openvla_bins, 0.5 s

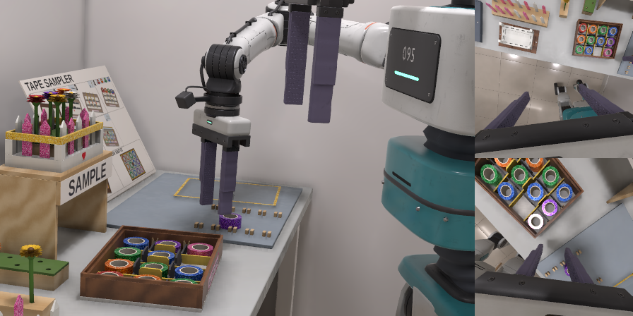R -40 83 1357, -7 98 21, -53 -21 82, 57. L 84 -67 903, -6 97 22, -14 -22 97, 128. Camera 458, 6 -97 -21

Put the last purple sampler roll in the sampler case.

149 127 199 127 151 134 113 128 128 128 128 128 128 255
